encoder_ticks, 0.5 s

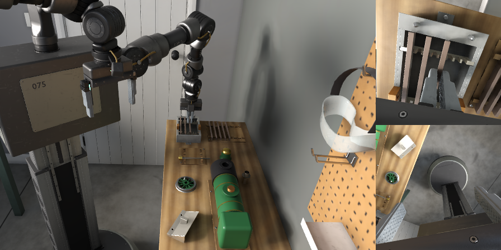R joints 144 -4 -91 106 -63 49 -147, 312 58 494, 0 0 -100, 0 -100 0, 110. L joints 18 107 -124 103 15 3 42, -31 665 59, 1 -1 -100, 63 77 0, 6. Torso joints 834. Base. Camera 944 -251 875, -62 57 -53, 65 76 6
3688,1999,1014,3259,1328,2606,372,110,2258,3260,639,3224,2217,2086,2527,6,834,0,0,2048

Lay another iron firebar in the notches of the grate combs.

3688,1999,1014,3258,1328,2607,372,110,2257,3253,647,3227,2204,2069,2530,0,834,0,0,2048
